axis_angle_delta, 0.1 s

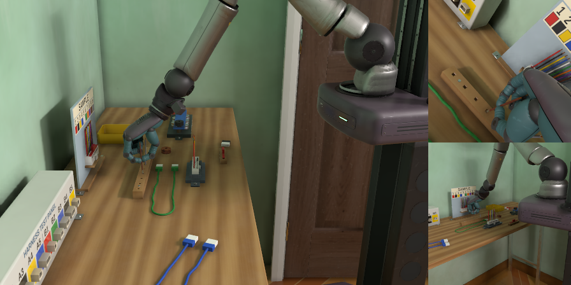R 606 -143 50, 0 0 -100, 100 9 0, 0, tips 17 39 106, 19 51 108, 6 43 68, -10 40 60, -21 39 54. Base. Camera 689 1033 548, -22 -91 -35, -97 23 1

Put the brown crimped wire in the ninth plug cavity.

position: 0.0 0.0 2.1; rotation: -0.34 0.94 -0.01 0.1; thumb: 0.4 2.2 -1.6; index: 0.6 -2.2 -1.9; middle: 0.0 0.0 -0.2; ring: 0.0 0.1 -0.3; little: 0.0 0.1 -0.2
base: 0.0 0.0 0.0
